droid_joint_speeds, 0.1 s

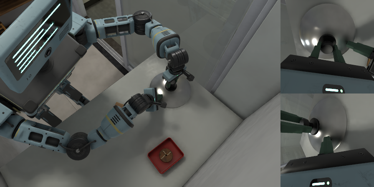R joints 98 -10 -67 67 -118 56 42, 550 255 37, 19 71 -68, 49 -67 -56, 0. L joints 116 51 -75 88 -95 100 14, 572 339 71, 0 0 -100, -38 -93 0, 38. Torso joints 317. Base. Camera 706 -201 976, -24 40 -89, 87 50 -1

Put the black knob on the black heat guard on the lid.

[0.00, 0.00, 0.00, 0.00, 0.00, 0.00, 0.00, 1.00, 0.00, -0.02, 0.00, -0.02, 0.00, 0.02, -2.21, 0.75, 0.000, 0.000, 0.000, 0.00]
